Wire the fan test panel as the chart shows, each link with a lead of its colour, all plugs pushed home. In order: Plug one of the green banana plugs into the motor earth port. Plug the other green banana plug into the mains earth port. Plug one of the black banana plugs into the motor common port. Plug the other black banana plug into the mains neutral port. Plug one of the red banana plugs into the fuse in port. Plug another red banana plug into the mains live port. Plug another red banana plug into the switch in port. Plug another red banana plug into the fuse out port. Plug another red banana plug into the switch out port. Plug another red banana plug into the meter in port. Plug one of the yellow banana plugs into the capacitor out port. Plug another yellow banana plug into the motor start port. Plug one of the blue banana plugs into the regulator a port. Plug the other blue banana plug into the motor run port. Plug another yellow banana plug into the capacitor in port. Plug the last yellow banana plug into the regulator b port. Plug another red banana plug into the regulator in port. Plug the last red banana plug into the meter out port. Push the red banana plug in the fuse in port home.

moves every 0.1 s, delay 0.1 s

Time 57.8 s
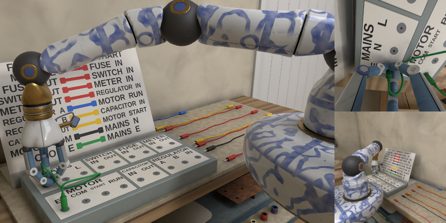C520 R433602409503600492540492409004t500488645i509502644m500509644e508518426

R497500499t500489502m481502502
R497500499t500490502i503503501m491500501
R496500498t500492502m499499500
R496500498t500493502
Ri499500500m503499500
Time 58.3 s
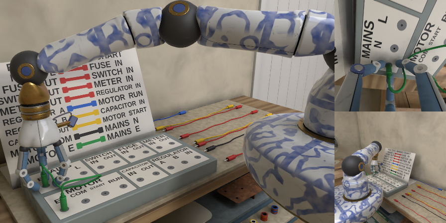C520 R432601408503600492540492409030t500477646i519511647m479511647e508519424

R498500500t500496502
R499490503t500497502
R500477507
R503464517t500502500
R506457527t500505499
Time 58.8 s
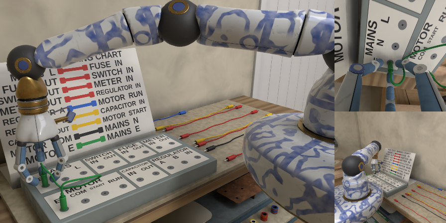C520 R431595410503600492540492409030t500473648i519511647m481511647e509514426

R509456536
R512459541t500503499
R517469544e518481530
R523480547
R526490547
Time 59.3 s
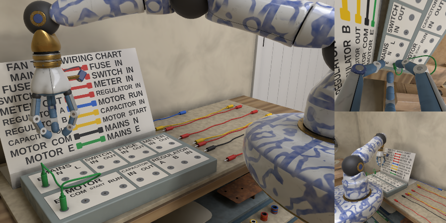C520 R438576430503600492541492409027t500479647i519511647m481511647e518501441

R525496543
R517499527
R507500511
hold
hold
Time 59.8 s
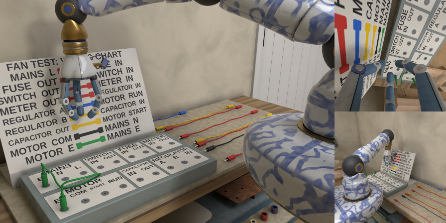C520 R446574444503600492541492409027t500479647i519511647m481511647e524498449

R508494503499505500500
R517488506498510502500
R530489512496518503500
R540493515495524504500
R545496517493528504500
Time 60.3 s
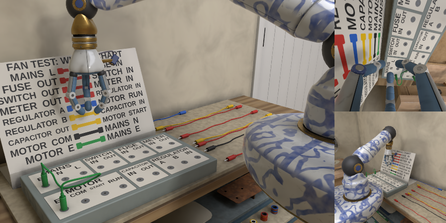C520 R454571448498599489523489403027t500479647i519511647m481511647e537487456

R546497516492529504500e554473523
R546499517491529503500
R546501517490528502500
R546503517489528502500
R545505517489528501500
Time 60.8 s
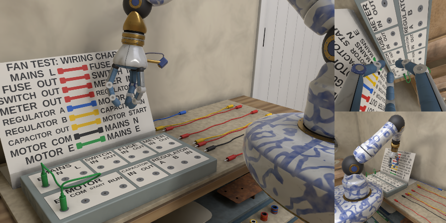C520 R478570456483596479475475407027t500479647i519511647m481511647e564475465

R545508517488527501500
R544510516487527500500
R544513516486527500500
R542516516486526499500
R542518515485525499500
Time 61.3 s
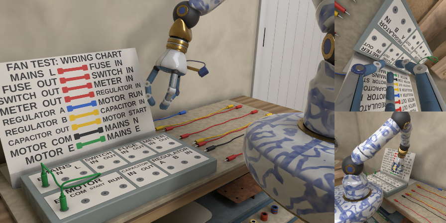C520 R498575464470591471438458433027t500479647i519511647m481511647e583473468

R541520515484524498500
R540522515483524498500
R539524514483524498500
R539525514482524497500
R539525514482523496500
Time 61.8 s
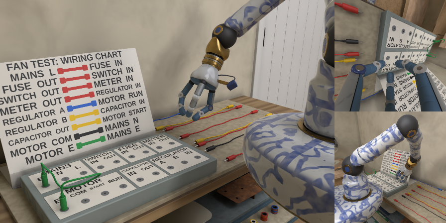C520 R519585471457582462417448481027t500479647i519511647m481511647e604482473

R538525515481522496500
R537526514481521496500
R533525512482519496500
R528522510484516496500
R518519507488511497500
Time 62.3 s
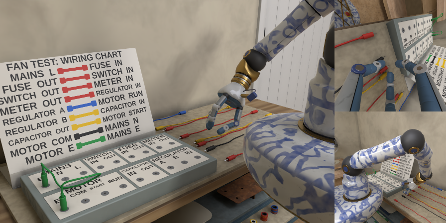C520 R538598478446571455416455531027t500479647i519511647m481511647e620496475

R510516504493506498500
R503509501497503498500
R501503500499501499500
hold
hold
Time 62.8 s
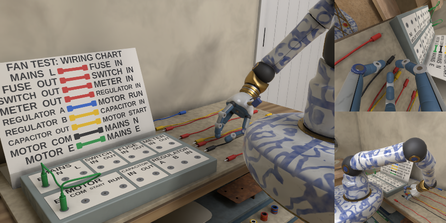C520 R543605480442567453419463546027t500479647i519511647m481511647e622502476

R492503496499505502500
R485507491497509504500
R483510490497511506500
R486512491497510505500
R490512493498506503500
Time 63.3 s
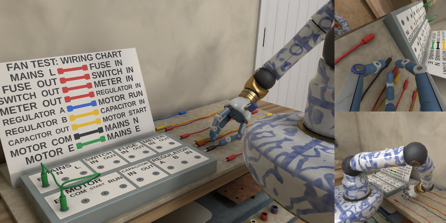C520 R538608477433562458428460556027t500479647i519511647m481511647e626510476

R494511495t500503500i497498500m503498500
R497509497t500505500i495497500m505497500
R499507499t500505500m505497500
R499506501t500504501i495497500m504497500
Rt500501500i496498498m502497498
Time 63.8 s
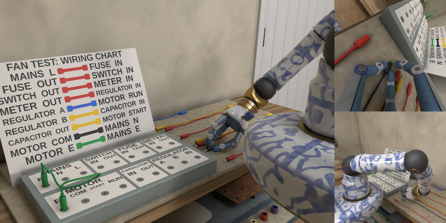C520 R536612475431560459430460559016t500485646i515509647m487510647e627513477

Rt500501499i495497497m504495497
hold
R499504502501501500500t500502500i496498499m505494498
hold
hold
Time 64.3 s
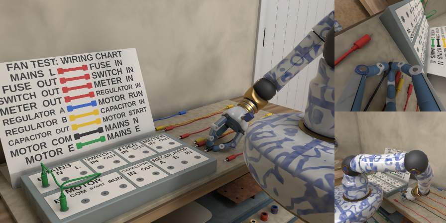C520 R536612475431559459430460560009t500488644i509505644m489510646e627513477

R497491501500499500500
R495478499500497500500
R488469488500494501500t500502499i501500500m503495498
R483468479500492502500m502496499
R478477476499492502500
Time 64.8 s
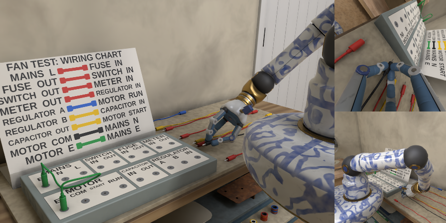C520 R533605474432559456428460557008t500486646i507505644m489509646e625508477

R478489478499493501500
R482499483499496501500
R487503488499498501500
R493503494
hold
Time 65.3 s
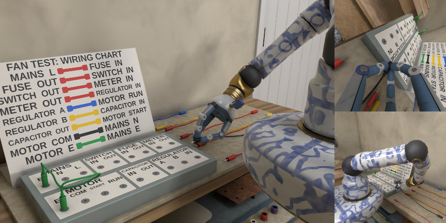C520 R523599463436557449424459550009t500486646i508505644m489508647e618506479

hold
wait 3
R500501501
hold
hold
hold
